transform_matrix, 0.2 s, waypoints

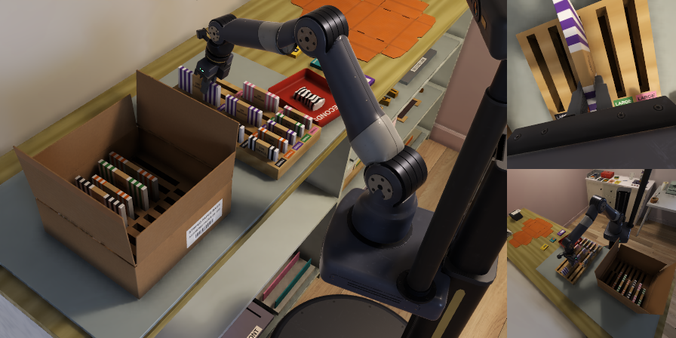R 649 -238 98, 25 -6 -97, -25 -97 -1, 14. Base. Camera 67 1012 1121, 23 -68 -70, -93 -37 6
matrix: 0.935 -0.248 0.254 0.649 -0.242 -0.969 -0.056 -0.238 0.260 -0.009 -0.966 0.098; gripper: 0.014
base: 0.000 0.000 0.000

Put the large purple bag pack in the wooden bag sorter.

matrix: 0.934 -0.248 0.258 0.649 -0.243 -0.969 -0.052 -0.238 0.262 -0.014 -0.965 0.094; gripper: 0.010
